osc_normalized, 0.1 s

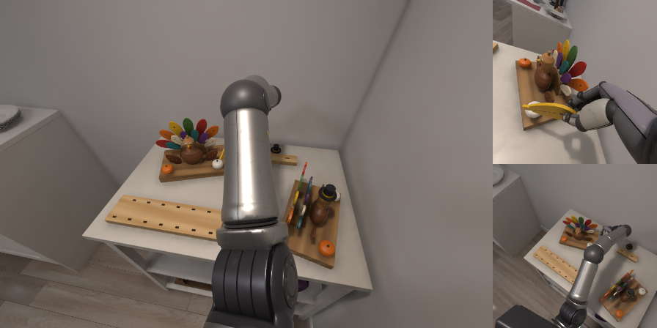R 241 -658 1013, 20 32 -93, 86 -51 1, 1, tips 13 31 104, 21 44 106, 6 46 105, -9 36 47. Base. Head -78 45. Camera 67 -83 1455, 15 -69 -71, -98 -21 0

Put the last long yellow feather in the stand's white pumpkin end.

[-0.028, -0.073, -0.014, 0.037, -0.036, -0.109, 1.00, 0.000, 0.000, 0.000, 0.000, 0.000, 0.000, 0.000, 0.000, 0.000, 0.000, 0.000, 0.000, 0.000, 0.000, 0.000, 0.000, 0.000]
